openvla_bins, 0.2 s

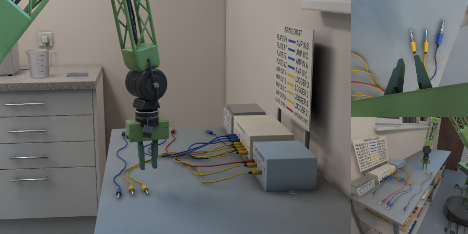R -75 144 1549, 1 98 22, -95 8 -31, 24. Base. Camera 538, -1 -98 -22

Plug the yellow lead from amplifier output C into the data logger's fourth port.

121 141 119 128 139 130 60 128 128 128
